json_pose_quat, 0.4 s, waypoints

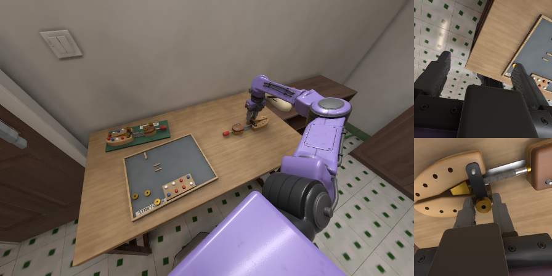R 438 -655 56, 0 0 -100, 34 94 0, 29. L 600 240 317, 0 0 -100, 0 -100 0, 94. Base. Head -39 49. Camera 111 -49 598, 51 -41 -75, -63 -78 0
{"right": {"position": [0.438, -0.655, 0.056], "rotation": [0.000, -0.172, -0.985, 0.000], "gripper": 0.029}, "left": {"position": [0.600, 0.240, 0.317], "rotation": [0.000, -1.000, 0.000, 0.000], "gripper": 0.094}, "base": [0.000, 0.000, 0.000], "head": [-0.681, 0.851]}

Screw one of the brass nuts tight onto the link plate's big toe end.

{"right": {"position": [0.439, -0.655, 0.056], "rotation": [0.001, -0.171, -0.985, 0.001], "gripper": 0.000}, "left": {"position": [0.600, 0.240, 0.316]}, "head": [-0.680, 0.851]}
